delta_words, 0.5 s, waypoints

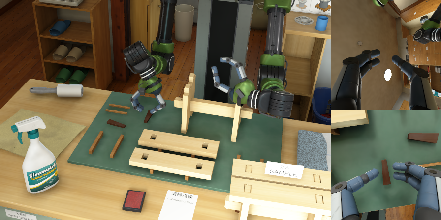R -56 1006 1406, -13 98 -17, -95 -7 29, 28, tips 0 -23 130, 12 21 130, -12 22 131. L 196 737 1304, -62 -53 57, -66 75 -3, 26, tips 0 22 146, 12 -21 146, -12 -21 146. Base. Camera 1058, 1 58 82, 100 -2 0

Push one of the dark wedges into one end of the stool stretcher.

R right 1 down 7 tipaway 9 cw 11 tipright 7 open 1t500500500i500500500m500500500 L left 10 up 2 away 2 tipaway 3 cw 1 open 1t500500500i500499500m500499500 B500500500
